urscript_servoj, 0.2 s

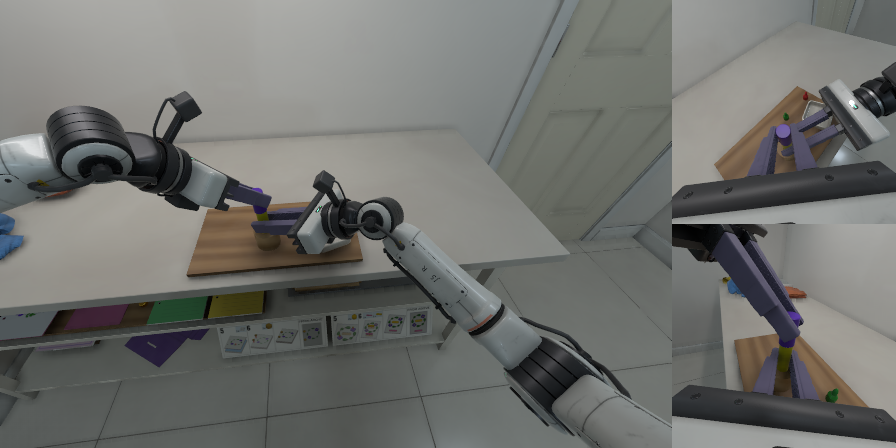R joints 40 7 -46 84 -117 46 -30, 550 165 74, 32 87 -38, 94 -35 -1, 21. L joints 78 60 -74 117 -112 57 27, 550 163 140, 58 -38 -72, -55 -83 0, 24. Torso joints 277. Camera 151 2 469, 71 2 -70, 3 -100 0
servoj([0.7018, 0.1165, -0.7957, 1.4734, -2.0452, 0.8039, -0.5184]) # right
rq_move(214) # right
servoj([1.3542, 1.0414, -1.2943, 2.0442, -1.9504, 1.0002, 0.4730]) # left
rq_move(208) # left
set_torso([0.277])

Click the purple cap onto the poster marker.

servoj([0.7024, 0.1152, -0.7949, 1.4694, -2.0410, 0.8036, -0.5204]) # right
rq_move(255) # right
servoj([1.3398, 1.0400, -1.2999, 2.0400, -1.9623, 0.9885, 0.4726]) # left
rq_move(254) # left
